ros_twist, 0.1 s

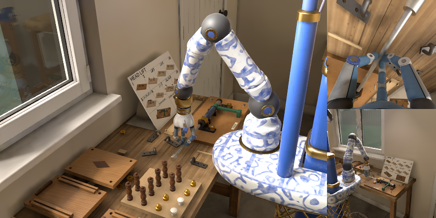R 382 12 52, 1 2 -100, 100 -1 1, 4, tips 0 -17 146, 6 4 143, -4 5 145. Base. Camera -153 1141 893, 43 -77 -47, -88 -46 -5

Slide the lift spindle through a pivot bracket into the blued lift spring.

twist: {linear: {x: -0.001, y: -0.018, z: -0.007}, angular: {x: 0.00, y: 0.00, z: 0.00}}
gripper: {position: 0.021}
thumb: {thumb_x: 0.000, thumb_y: 0.000, thumb_z: 0.000}
index: {index_x: 0.000, index_y: 0.000, index_z: 0.000}
middle: {middle_x: 0.000, middle_y: 0.000, middle_z: 0.000}
cmd_vel: {linear: {x: 0.000, y: 0.000}, angular: {z: 0.00}}
